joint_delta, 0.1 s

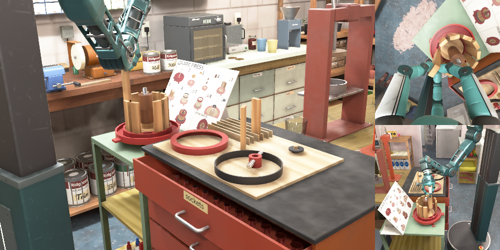R joints -25 39 91 41 -107 133, 493 278 202, -2 4 -100, 6 -100 -4, 9, tips 0 -19 153, 8 5 149, -8 5 150. Torso joints 834. Base. Camera -541 -871 481, 73 61 -32, 63 -77 -4

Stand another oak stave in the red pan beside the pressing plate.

R506473421520531361491t500515493i495492495m506492495
